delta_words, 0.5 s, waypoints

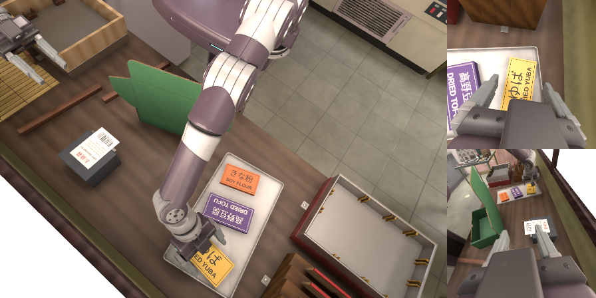R -354 541 433, 72 48 -50, -56 0 -83, 56. L 54 724 27, 41 82 -40, -69 -1 -72, 94. Base. Camera 795, 12 90 42, 99 -13 0

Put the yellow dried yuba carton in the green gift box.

R right 0 L right 5 down 46 near 1 tipaway 0 close 6 B500500500
